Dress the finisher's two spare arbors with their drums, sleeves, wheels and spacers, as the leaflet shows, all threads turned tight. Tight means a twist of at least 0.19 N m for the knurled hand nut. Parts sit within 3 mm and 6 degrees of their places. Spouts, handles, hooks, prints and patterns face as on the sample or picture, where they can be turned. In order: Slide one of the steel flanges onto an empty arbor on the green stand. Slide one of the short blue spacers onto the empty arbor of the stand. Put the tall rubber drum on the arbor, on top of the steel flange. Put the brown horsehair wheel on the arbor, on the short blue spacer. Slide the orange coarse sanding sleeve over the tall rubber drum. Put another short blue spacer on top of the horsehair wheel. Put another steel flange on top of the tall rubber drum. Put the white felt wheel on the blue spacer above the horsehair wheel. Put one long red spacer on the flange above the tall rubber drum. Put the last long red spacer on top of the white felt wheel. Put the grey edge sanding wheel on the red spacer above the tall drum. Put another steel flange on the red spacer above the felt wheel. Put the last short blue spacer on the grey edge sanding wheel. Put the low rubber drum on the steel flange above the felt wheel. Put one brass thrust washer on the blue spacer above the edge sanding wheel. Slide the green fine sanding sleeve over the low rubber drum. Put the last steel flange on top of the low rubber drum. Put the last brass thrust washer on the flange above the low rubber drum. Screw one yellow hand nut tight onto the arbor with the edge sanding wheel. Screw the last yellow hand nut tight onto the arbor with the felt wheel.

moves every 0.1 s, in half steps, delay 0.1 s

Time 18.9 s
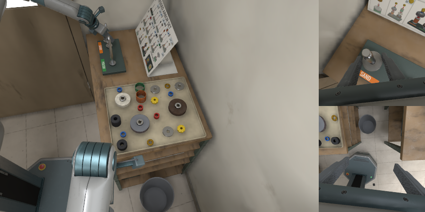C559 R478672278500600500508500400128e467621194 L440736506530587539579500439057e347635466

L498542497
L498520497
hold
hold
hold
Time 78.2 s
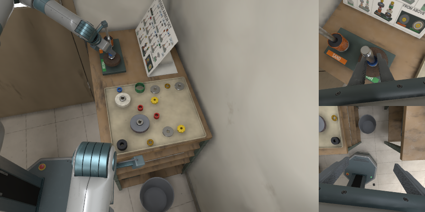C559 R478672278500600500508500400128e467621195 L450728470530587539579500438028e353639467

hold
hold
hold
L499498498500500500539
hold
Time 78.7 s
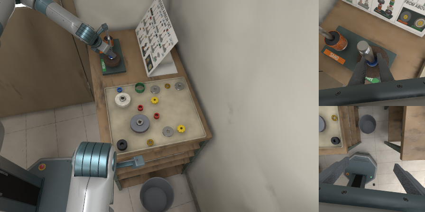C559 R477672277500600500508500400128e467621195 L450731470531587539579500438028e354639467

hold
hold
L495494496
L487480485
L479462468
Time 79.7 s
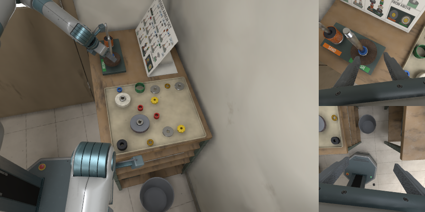C559 R477672277500600500508500400128e467621195 L451722454529588537579500438067e356639467

L598496369485500513500e675504482
L601500370484500512500e675500469
L600502373484500512500e671502457
L602506372485498511500e667500448
L603508373485498511500
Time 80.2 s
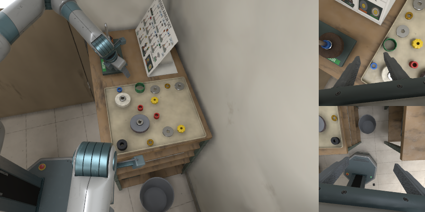C559 R478672278500600500508500400128e467621195 L472722428521594527579500439067e390640463

L606510374484498512500
L606512376484500512500
L606512376484500512500
L606514376483500510500
L606516376483498510500e620516400
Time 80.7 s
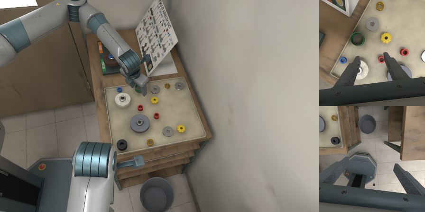C559 R478672277500600500508500400128e467621195 L494725402511598517580501440067e422642449

L606520376484498509500
L607522378484498509500
L608524380484500509500
L606530384484500509500
L601536390487500507500
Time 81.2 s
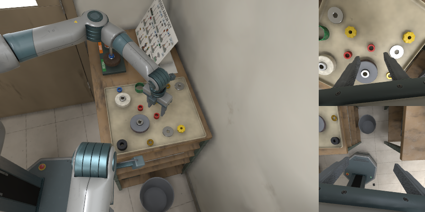C559 R478672277500600500508500400128e467621195 L517730377503600505581501441067e446646426

L583542410491498504500e568536372
L561544434e548530396
L533532464
L514518485
hold
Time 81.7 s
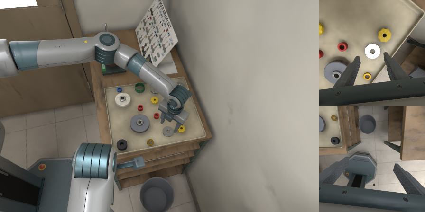C559 R478672277500600500508500400128e467621195 L532738361499600500581501442067e459652403

hold
hold
hold
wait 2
L497498502
hold
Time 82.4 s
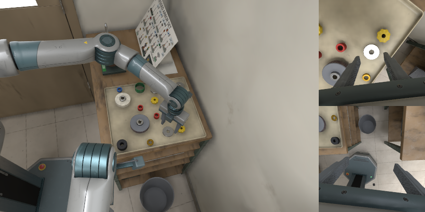C559 R478672277500600500508500400128e467621195 L532738361500600500581500441067e459653402

L497498502
hold
hold
L498520501500502500500
L498544501
L497566500
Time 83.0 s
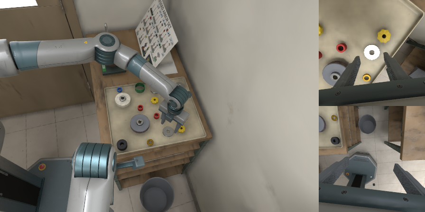C559 R477672277500600500508500400128e467621195 L532739361500600500581500441067e459653402

L497570500
L497560500
L497542500
L497522500
hold
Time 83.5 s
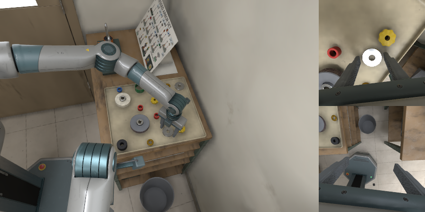C559 R478672277500600500508500400128e467621195 L532752361499600500581501441067e459661399

hold
hold
L498498501500500500482
hold
L497498500
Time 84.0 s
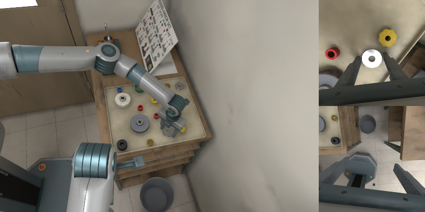C559 R478672277500600500508500400128e467621195 L532753361500600500581500441056e458662398

hold
L497500500500500500492
hold
L497494500
L497472500
L497444500
L496402505e500442524
L489372513499500498500
L473362537
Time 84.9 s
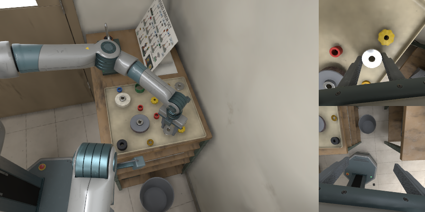C559 R478672277500600500508500400128e467621195 L532746361500600500581500441056e458658401

L454370563500498500500
L439388589500496500500
L429402606e437448607
L423418618500496503500e427452607
L418428622500496503500
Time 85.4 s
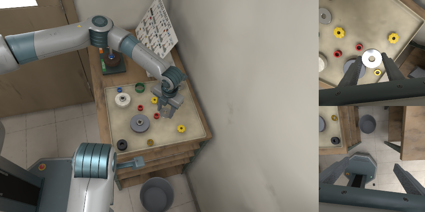C559 R478672277500600500508500400128e467621195 L524721375501600500581499442056e450644420

L414438624500496503500
L414442627501496502500
L414448629501496502500
L412454631501494502500e403482581
L412458631e398482574
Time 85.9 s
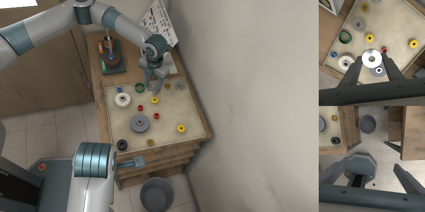C559 R477672277500600500508500400128e467621195 L507708401501600500583499444056e431637442

L414460629500496500500e398482567
L411466629500496500500
L411466629500496500500
L412468631501496502500
L412470631501496502500
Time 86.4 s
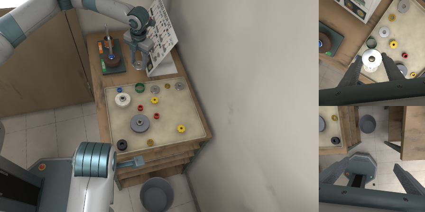C559 R477672278500600500508500400128e467621195 L489701428501600500585499447056e407634457

L412474631501496502500
L412478631500494500500
L410480632
L410484632501496502500
L410486632501496502500
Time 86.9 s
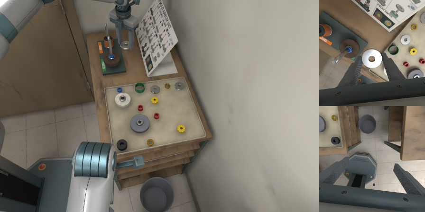C559 R477672278500600500508500400128e467621195 L471696456501600499586499450056e385635464

L410488632501496502500
L410492632502496499500
L412498631502496499500
L411506629503496500500
L416516623
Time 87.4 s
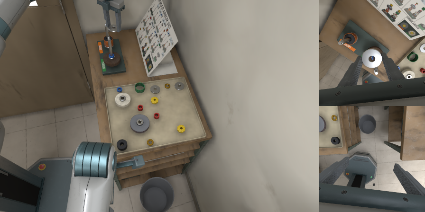C559 R477672278500600500508500400128e467621195 L453695485501600499588499452056e369636467

L431528599
L450534574
L471526541
hold
L494502502500498500500
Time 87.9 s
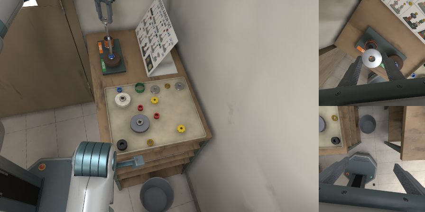C559 R477672278500600500508500400128e467621194 L440701505500600500588500453056e363636467

L496498498500498500500
L498496497
hold
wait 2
L498494494
L500494493
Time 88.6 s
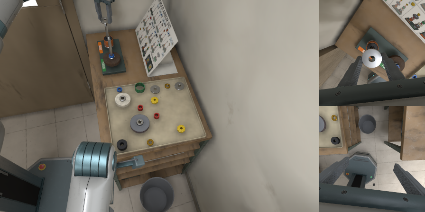C559 R477672278500600500508500400128e467621195 L439701505500600500589500454056e362637467

hold
hold
hold
hold
L498512497
L498526497
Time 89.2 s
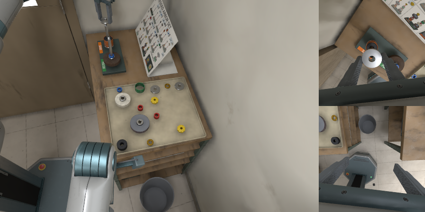C559 R477672278500600500508500400128e467621195 L439701505500600500589500454056e362637467

L496538498
L496540498
L498540497
L498544497
L499560498
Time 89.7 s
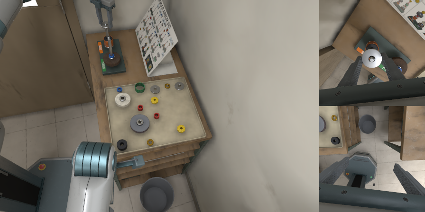C559 R477672278500600500508500400128e467621195 L439710505500600500589500454056e362637467

L499580498
L499590498
L498588497
L498570497
L498548497
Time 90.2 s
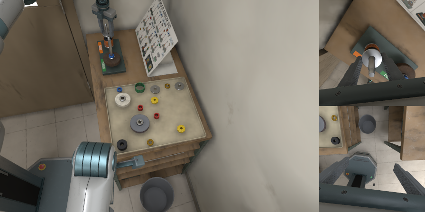C559 R478672278500600500508500400128e467621195 L439727505500600500589500454056e365639467

L498524497
hold
hold
hold
L498496497500500500510
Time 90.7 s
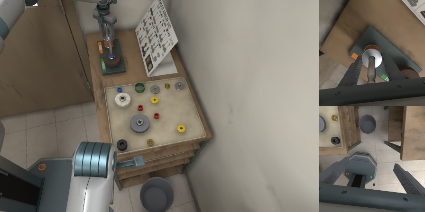C559 R477672278500600500508500400128e467621194 L439732505500600500589500454056e366641467

hold
L499496498
hold
L498492497
L492470486
L486442473
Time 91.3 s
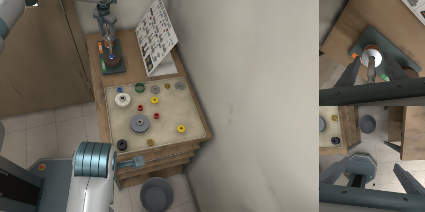C559 R478672278500600500508500400128e467621195 L439731504500600500589500454066e366641467

L477406458
L472380444
L469362434500502500500
L471360422
L479370406500504500500
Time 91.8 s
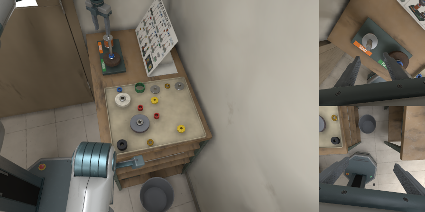C559 R477672277500600500508500400128e467621195 L435710495500600501588500453066e355637467

L491386388498506501500
L508414368498506501500
L523444355498506501500
L537478347498506501500
L549506346498506501500
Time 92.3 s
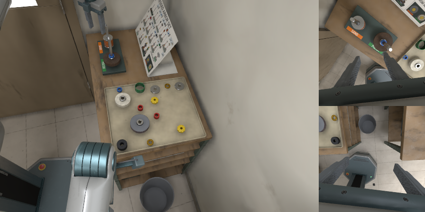C559 R477672277500600500508500400128e467621195 L435691470501600501587500450066e350635466

L558532349497506500500
L562550354497506500500
L564564360497508500500
L564572367e608520496
L564580374497506500500e613522489
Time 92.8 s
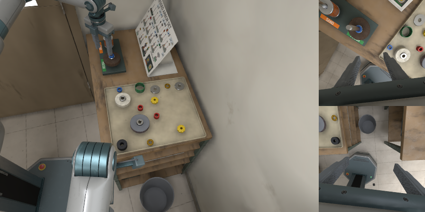C559 R478672278500600500508500400128e467621195 L448700441500600501584500446066e365637467

L565588379497506500500e616528483
L564594384499508498500e618536476
L565600389e619538470
L561606397499506498500e616546463
L555608406
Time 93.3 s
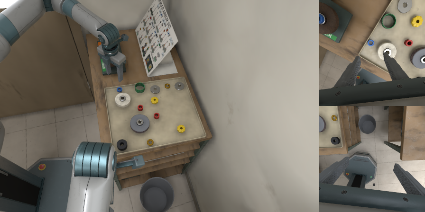C559 R478672277500600500508500400128e467621195 L462719416500600500582500443066e389643463

L543598427499504498500
L531584448
L516554471
hold
hold
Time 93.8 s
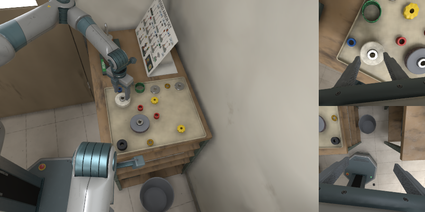C559 R478672277500600500508500400128e467621195 L470737404500600500581500441066e405652457

hold
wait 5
L497498500
hold
hold
L499498498
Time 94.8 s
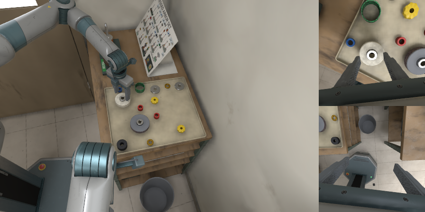C559 R477672277500600500508500400128e467621195 L470738404501600500581499441066e405653457

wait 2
L499516498501500502500
L499534498
L499542498
L499534498
L498520497
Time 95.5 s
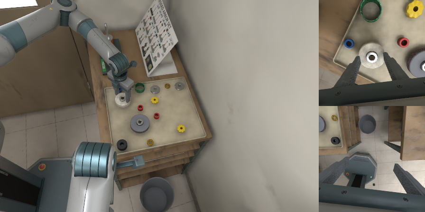C559 R478672277500600500508500400128e467621195 L470743404500600500581500441066e406655456

hold
hold
hold
L497498500500500500460
L497498500500500500460
L499498498500500500464
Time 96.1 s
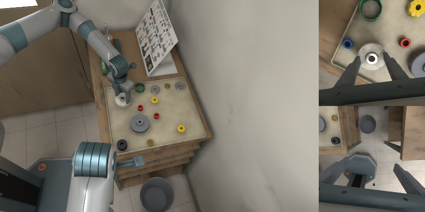C559 R477672277500600500508500400128e467621195 L470745404500600500581500441061e406656456

L499498498
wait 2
L499494498
L499476498
L498452501
L494416509499500498500
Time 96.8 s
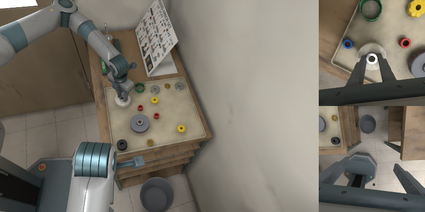C559 R478672277500600500508500400128e467621195 L470745404500600500581500441033e406656456

L489390523e476452518
L483374542e462446523
L476372562500502500500e447444526
L472378580e436452527
L467386593501502502500e430456526
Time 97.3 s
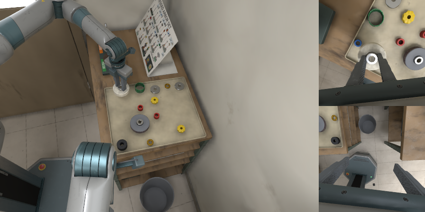C559 R477672277500600500508500400128e467621195 L468723410501600500580499441033e399646460

L464394600501502502500e432462522
L462400607
L459406611
L457410615500502500500
L458418619
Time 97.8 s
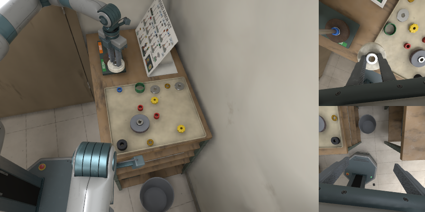C559 R477672278500600500508500400128e467621195 L461702432500600500580499440033e382638465

L458422622501502502500
L456432623501502502500
L457440621
L462462604
L470480581
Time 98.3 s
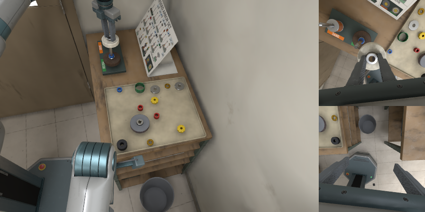C559 R477672278500600500508500400128e467621195 L453686458500600499579499438033e369636467

L481494549
L489498523
hold
hold
hold
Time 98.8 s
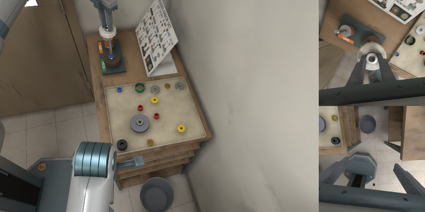C559 R478672277500600500508500400128e467621195 L449684469500600499579500438033e366635467

hold
L499496498
L499498498
L499510498502502499500
L498526497
L498536497
L498538497
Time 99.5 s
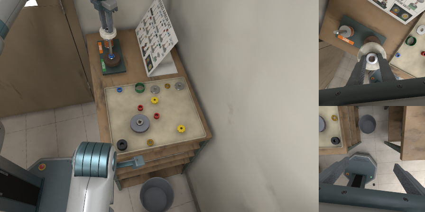C559 R478672277500600500508500400128e467621195 L449687469500600500578500438033e365636467

L499538498
L498540497
L498554497
L498572497
L498590497
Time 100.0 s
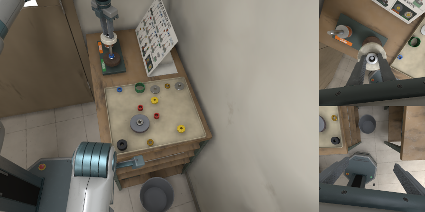C559 R477672277500600500508500400128e467621195 L449697469500600500578500438033e364636467

L499598498
L499596498
L499586498
L499564498
L499544498
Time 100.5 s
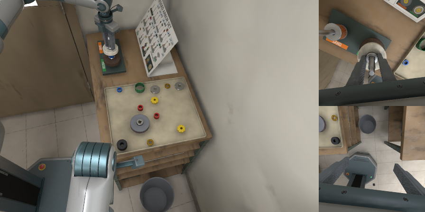C559 R477672277500600500508500400128e467621195 L449717469500600500578500438033e364639467

L499522498
L499508498
hold
hold
L499498498500500500510
L499498498500500500508
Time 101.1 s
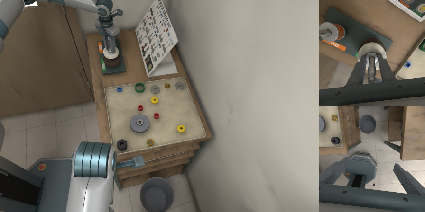C559 R477672277500600500508500400128e467621195 L449722469500600500578500438033e365639467

hold
hold
L495492496
L488480487
L480464470
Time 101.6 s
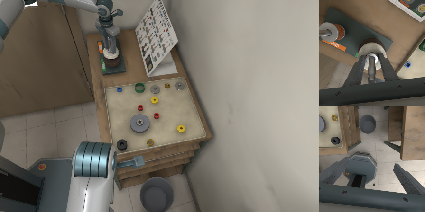C559 R477672277500600500508500400128e467621195 L449721469500600500578500438041e365639467

L481450440
L489446414
L519462390
Re501502502 L548484376500498500500e574508496
L574508370e609512493
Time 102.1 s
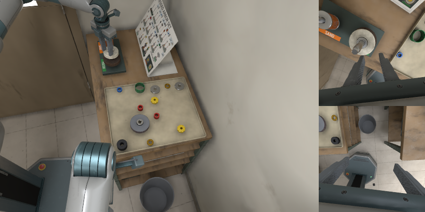C559 R477672277500600500508500400128e467621195 L448713454500600500578500438041e363638467

L585518372500498500500
L590526375500498500500
L590530375
L591536377499496498500
L592540379
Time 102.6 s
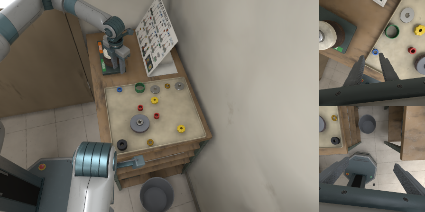C559 R478672278500600500508500400128e467621195 L467718428500600501579501439041e387642464

L593544380
L594548385499498498500e633530435
L591556390e624536430
L585560396500498500500e615536427
L566562417
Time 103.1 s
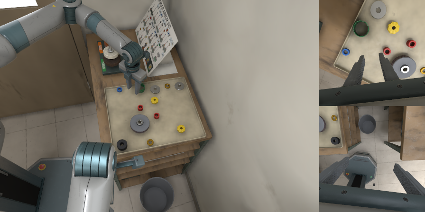C559 R478672277500600500508500400128e467621195 L486729404500600500580500441041e414648453

L547558442
L524540468
hold
hold
hold
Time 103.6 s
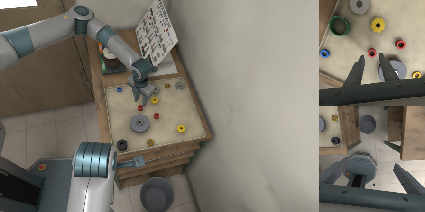C559 R478672277500600500508500400128e467621195 L494738394499600500581501441041e427654443

L499498498
hold
L499510498
L499530498500498497500
L496550498
L496562498
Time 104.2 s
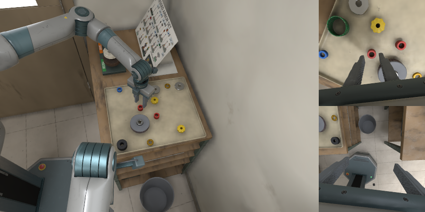C559 R477672277500600500508500400128e467621195 L495741394500600500581500441041e427656443

L499560498500500500500
L499548498
L499530498
hold
hold
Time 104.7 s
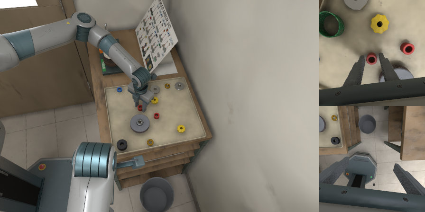C559 R478672277500600500508500400128e467621195 L494752394500600500581500441041e427661441

hold
L499498498
hold
L499498498500500500480
hold
hold
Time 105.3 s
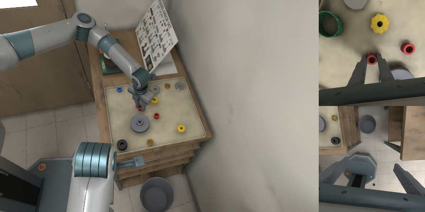C559 R478672277500600500508500400128e467621195 L495752394500600500581500441029e427662441

hold
L499498498500500500491
hold
L499494498
L497470500
L497440500e500470507
L497400502e498450514
L493370507e496436518
L486352522500498500500
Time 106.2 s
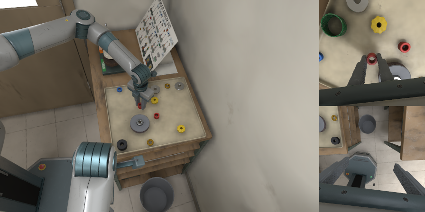C559 R478672277500600500508500400128e467621195 L495745394500600500581500441029e427658443

L476350542
L462360567498496501500
L452372587498496501500
L445386604500494503500
L439398613501494502500
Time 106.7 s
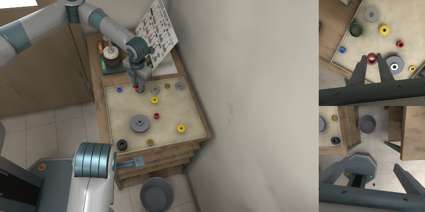C559 R478672277500600500508500400128e467621195 L490715404501600499582499443029e417644451

L436412623501494502500e410460546
L432424628
L430434632501496502500
L427444634500496500500
L428452639501494502500
